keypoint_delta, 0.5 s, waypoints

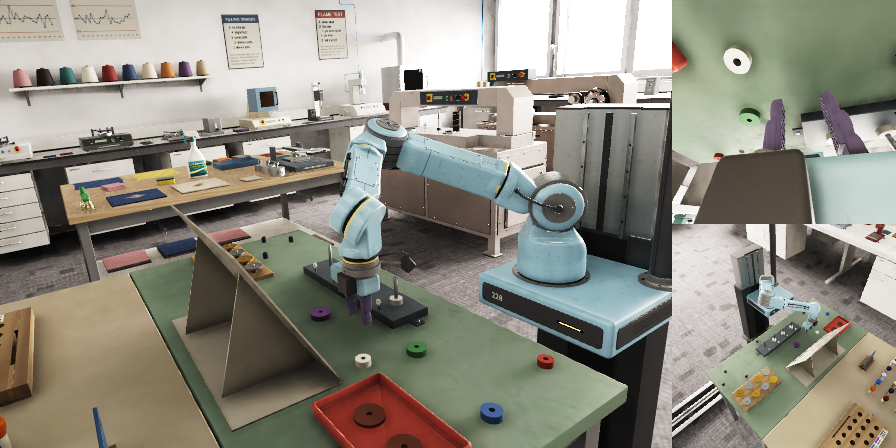R 20 418 776, 0 100 1, -53 -1 85, 36. Base. Camera 481, -2 29 96, 100 8 0

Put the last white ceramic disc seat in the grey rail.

R504525430500499499501500499
